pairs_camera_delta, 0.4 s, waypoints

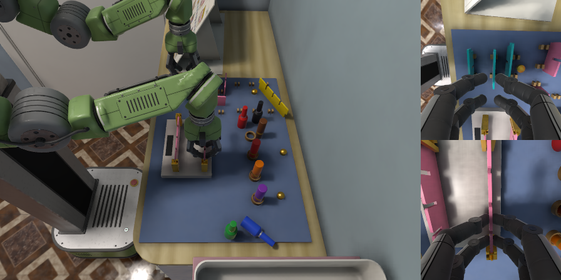R -17 27 728, 2 55 84, 100 -2 -1, 0, tips 18 -6 145, 18 7 146, -18 7 146, -18 -7 146. L -87 -225 833, -2 56 83, 100 1 2, 10, tips 18 13 146, 18 -13 147, -18 -14 147, -18 13 146. Base. Camera 1570, 2 -55 -83

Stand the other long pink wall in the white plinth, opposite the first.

R: position x=+0 y=+1 z=+1 rotation rx=+0.0 ry=+0.0 rz=+0.1 thumb thumb_x=+0 thumb_y=-1 thumb_z=+0 index index_x=+0 index_y=+0 index_z=+0 middle middle_x=+0 middle_y=+0 middle_z=+0 ring ring_x=+0 ring_y=+0 ring_z=+0 | L: position x=+8 y=+4 z=-1 rotation rx=+0.1 ry=-3.6 rz=-5.3 grip=+16 thumb thumb_x=+0 thumb_y=+8 thumb_z=+0 index index_x=+0 index_y=-8 index_z=+0 middle middle_x=+0 middle_y=-8 middle_z=+0 ring ring_x=+0 ring_y=+8 ring_z=+0 | base forward=-1 left=+1 turn_left=+0.0
